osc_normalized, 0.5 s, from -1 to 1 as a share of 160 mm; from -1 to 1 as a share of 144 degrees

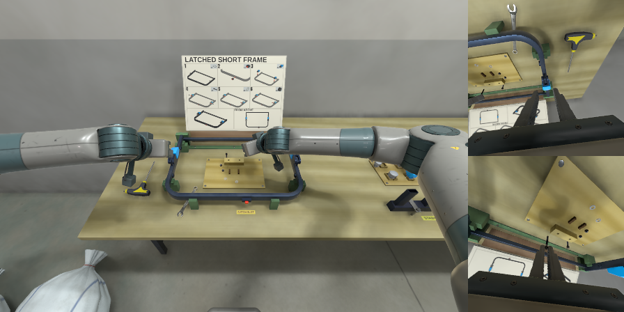R 731 -54 84, 64 30 -71, -42 91 1, 8. L 618 246 167, 66 0 -75, 0 100 -1, 38. Base. Head 0 45. Camera 137 1 638, 70 0 -71, 0 -100 0

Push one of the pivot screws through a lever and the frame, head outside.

[-0.118, -0.253, 0.176, 0.075, 0.122, -0.120, 1.00, 0.000, 0.000, 0.000, 0.000, 0.000, 0.000, 0.40, 0.000, 0.000, 0.000, 0.000, 0.000]
